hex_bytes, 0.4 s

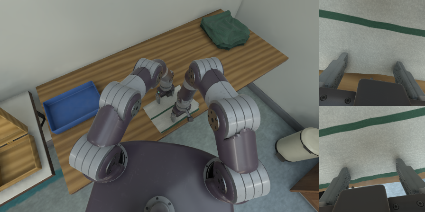R 123 858 387, 0 100 -1, 83 0 56, 92. L 36 858 513, 0 100 0, -83 0 -56, 92. Base. Head 8 62. Camera 878, 0 88 47, 100 0 0

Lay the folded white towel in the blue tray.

7F680085E80080080005C802804869800800800046800800800800800
